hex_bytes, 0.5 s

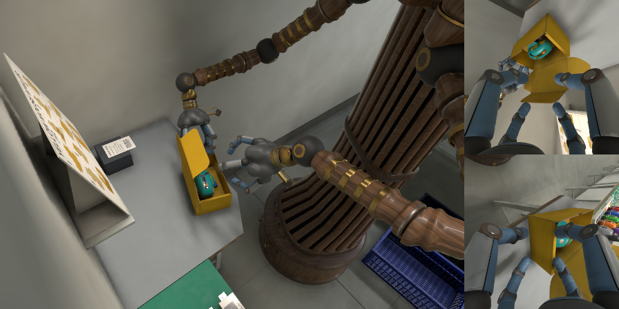R -76 932 830, 23 73 -65, -50 -48 -72, 76, tips 0 -48 179, 48 0 179, 0 48 179, -47 0 179. L 53 753 614, -62 70 37, 17 57 -80, 75, tips 0 47 179, 48 0 179, 0 -48 179, -48 0 179. Base. Camera 1808, 5 75 66, 100 -6 0

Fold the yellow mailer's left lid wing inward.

800800800800800800AFF8008008008008008007F28027F280080080089EB817AD72B9E772D9C7800800800800800800800800800800800800800800800
